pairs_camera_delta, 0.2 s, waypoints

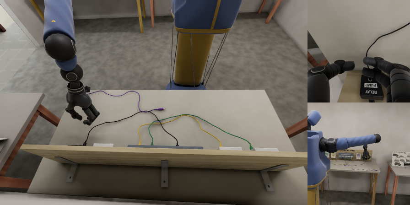R -351 89 705, -13 78 61, 96 25 -12, 18, tips 0 -21 158, 15 20 160, -15 20 159. Camera 1570, -6 -56 -83

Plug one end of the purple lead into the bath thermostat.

position x=-18 y=-27 z=+23 rotation rx=-3.4 ry=+4.8 rz=+7.0 grip=+1 thumb thumb_x=+0 thumb_y=+0 thumb_z=+0 index index_x=+0 index_y=+0 index_z=+0 middle middle_x=+0 middle_y=+1 middle_z=+0
